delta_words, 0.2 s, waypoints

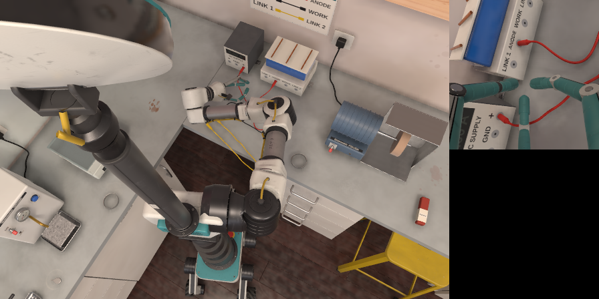R -15 1301 842, 71 51 48, -43 86 -28, 18, tips 0 -15 200, 14 8 199, -13 8 200. Base. Camera 2282, -8 92 38, 100 8 0

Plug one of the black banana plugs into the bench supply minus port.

R right 38 down 3 near 48 tipnear 1 cw 16 tipleft 1 open 1t500499499i500500500m500500500 B500500500
